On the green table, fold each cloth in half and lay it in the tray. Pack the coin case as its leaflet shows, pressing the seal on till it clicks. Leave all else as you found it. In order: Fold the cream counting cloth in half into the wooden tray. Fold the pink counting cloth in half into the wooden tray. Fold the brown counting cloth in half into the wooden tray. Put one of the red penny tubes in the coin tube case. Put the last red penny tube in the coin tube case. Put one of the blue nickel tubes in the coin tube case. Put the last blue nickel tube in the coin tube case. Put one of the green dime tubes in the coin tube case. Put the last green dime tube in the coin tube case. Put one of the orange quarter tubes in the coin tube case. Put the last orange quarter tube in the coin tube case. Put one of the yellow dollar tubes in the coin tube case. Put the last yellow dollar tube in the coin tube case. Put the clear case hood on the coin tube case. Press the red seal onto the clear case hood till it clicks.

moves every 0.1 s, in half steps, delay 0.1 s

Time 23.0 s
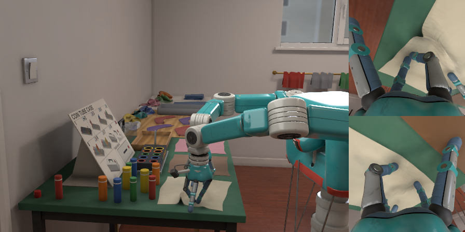C511 R528616550502600499594498466050t500468623i590500614m500532623r410500614e556554616 L522615501501600500406501533000t500516623i596500609m500503624r404500609e572539456

R498504502t500501500m500495499 Lt500495500
Lt500494500
R498506502 Lt500494499
Lt500494499
Rt500501501 Lt500493499
R500504502 Lt500492499
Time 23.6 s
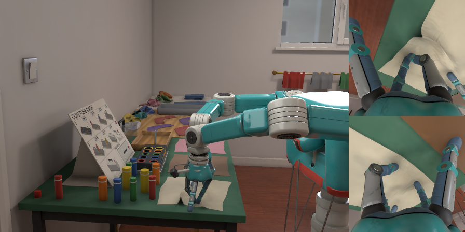C511 R528616550502600499594498466050t500468623i590500614m500532623r410500614e556554616 L521615501501600500406501533000t500510624i596500609m500502625r404500609e572538456

Lt500492498
Lt500491498
R502504500m500502500 Lt500490497m500503499
Rt500499501m500504501 Lt500478485i497500502m500529480r503500502
Rt500498501 Lt500465469i495500504m500546452r505500504
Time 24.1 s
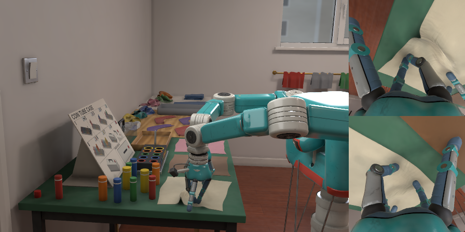C511 R527616550501600499594499466045t500470623i590500614m500528623r410500614e556554616 L521615501500600500406500533000t500508626i596500609m500498626r404500609e572538456

Rm500504501 Lt500461458i495500504m500551431r505500504
Lt500461459i495500504m500549432r505500504
Rt500497501m500504501 Lt500462460i495500504r505500504
Rm500504501 Li494500504r506500504
Rm500505501 Lt500463461i494500504m500550432r506500504
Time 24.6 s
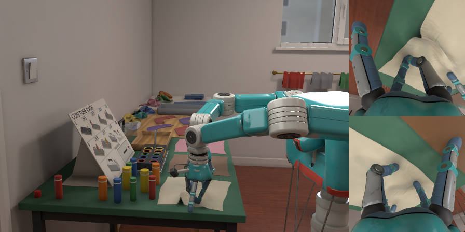C511 R527616550501600500594499466046t500470623i590500614m500530623r410500614e556554616 L521615501501600500406501533000t500505624i589500614m500500626r411500614e572538456

Rt500496500 Lt500463462i494500504r506500504
Li494500503r506500503
Rm500505501 Li494500503m500550432r506500503
Rt500496501 Li494500503r506500503
Rm500506501 Li496500502r504500502
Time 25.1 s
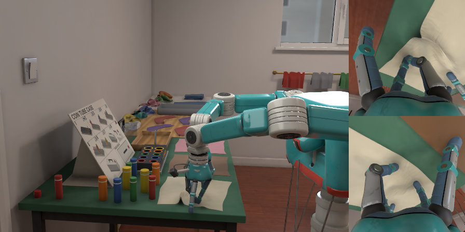C511 R527616550501600499594499466047t500469623i590500614m500530623r410500614e556554616 L521615501501600500406501533000t500505624i580500619m500500626r420500619e572538456

Rt500496501 Li496500502r504500502
Rm500507501
Rt500495501
hold
Rt500495502
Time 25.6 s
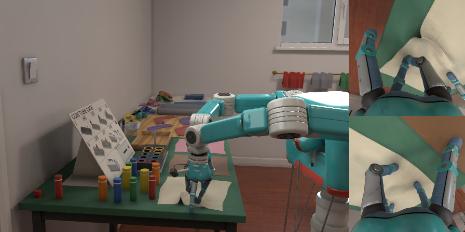C511 R527616550501600499594499466049t500469623i590500613m500532623r410500613e556554616 L521615501501600500406501533000t500505624i576500621m500500626r424500621e572538456

hold
hold
R500506502
Rm500503501
R500504500t500494501
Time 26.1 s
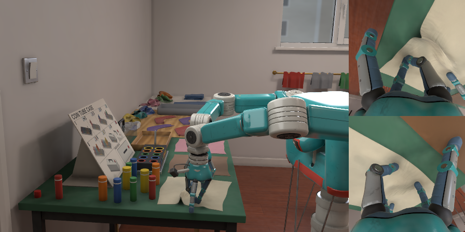C511 R527616550501600499594499466051t500469623i591500613m500534623r409500613e556554616 L521615501501600500406501533000t500505624i576500622m500500626r424500622e572538456

hold
Rm500502501
hold
Rm500501502
hold
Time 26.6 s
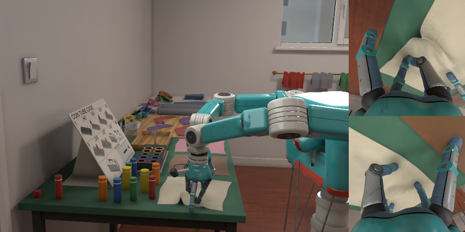C511 R527616550501600499594499466052t500468623i591500613m500533623r409500613e556554616 L521615501501600500406501533000t500505624i576500622m500500626r424500622e572538456

hold
Rm500501501
hold
Rt500498501
R500504502m500500501
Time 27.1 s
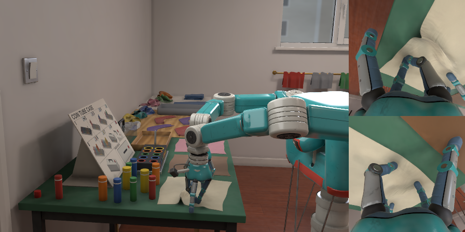C511 R527615550502600499594498466054t500466623i591500613m500533624r409500613e556554616 L521615501501600500406501533000t500505624i576500622m500500626r424500622e572538456

Rt500499501m500499500
hold
hold
Rt500499500m500499499
Rt500501500
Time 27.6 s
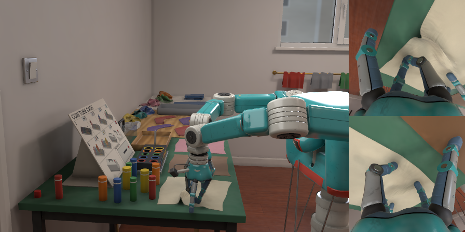C511 R527615550501600499594498466053t500466624i591500613m500533624r409500613e556554616 L521615501501600500406501533000t500505624i576500622m500500626r424500622e572538456

Rm500498499
hold
hold
hold
R502504500
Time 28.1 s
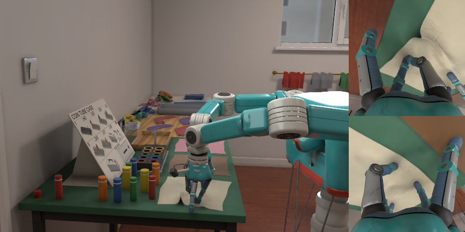C511 R527616550501600499594499466051t500467624i591500613m500532623r409500613e556554616 L521615501501600500406501533000t500505624i576500622m500500626r424500622e572538456

Rt500501500
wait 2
Rt500501499
R502506500
hold
R502504500t500502500
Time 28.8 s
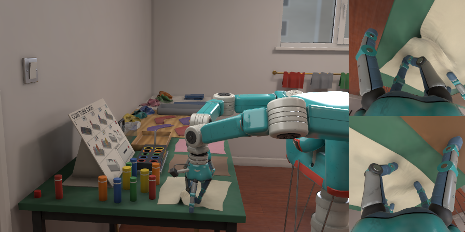C511 R527616550501600499594499466051t500467623i591500613m500532623r409500613e556554616 L521615501501600500406501533000t500505624i576500622m500500626r424500622e572538456

Rm500499501
hold
hold
hold
Rt500503500
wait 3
R502504500
hold
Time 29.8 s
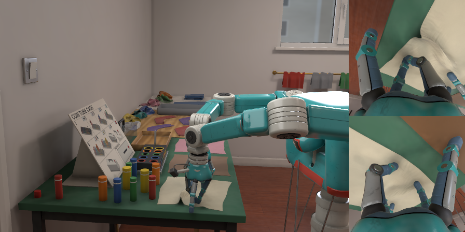C511 R527616550501600499594499466051t500468623i591500613m500532623r409500613e556554616 L521615501501600500406501533000t500505624i576500622m500500626r424500622e572538456

hold
hold
hold
Rt500503499
hold
Rm500498499
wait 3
R502504500m500498500
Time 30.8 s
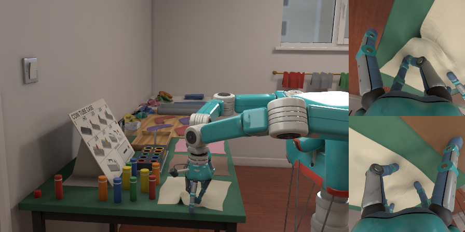C511 R527616550501600499594498466049t500470623i591500613m500532623r409500613e556554616 L521615501501600500406501533000t500505624i576500622m500500626r424500622e572538456

hold
Rt500500501
hold
hold
Rt500499500
hold
hold
Rm500499501
Rt500499501
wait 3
